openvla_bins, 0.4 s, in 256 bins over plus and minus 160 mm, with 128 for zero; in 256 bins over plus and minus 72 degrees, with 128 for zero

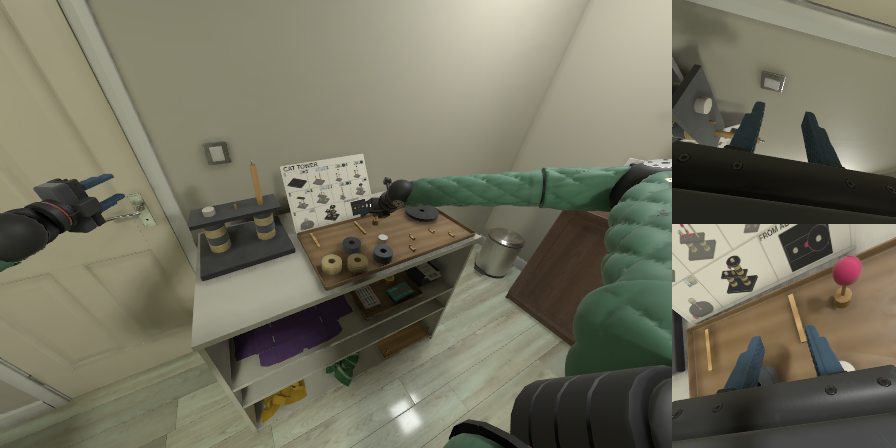R 135 -41 912, -37 28 89, 92 -5 40, 48. L -569 -92 568, 6 -56 82, 0 -82 -57, 44. Base. Head -22 34. Camera 1468, 0 -82 -57

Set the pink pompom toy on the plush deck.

183 131 177 145 114 109 112 129 128 128 128 128 128 101 128 128 128 128 128
